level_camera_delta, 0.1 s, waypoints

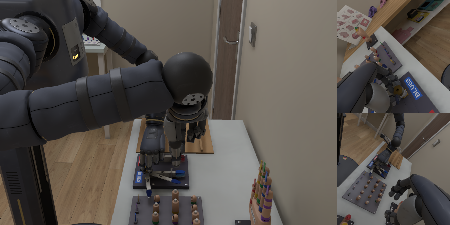R 17 366 550, 0 100 0, 6 0 100, 30, tips 15 25 124, 24 69 126, 6 70 126, -10 40 66, -22 39 59. L -63 652 900, 1 100 -1, 12 1 99, 10, tips 13 -33 123, 26 -62 125, 5 -55 123, -10 -43 56, -22 -41 51. Camera 699, 0 45 89, 100 0 0

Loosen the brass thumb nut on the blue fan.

R500500500500499500500t500501500i500500500m500500500r500500500l500500500 L499500501500500500490t503492498i499506498m501503499r500500500l501500500
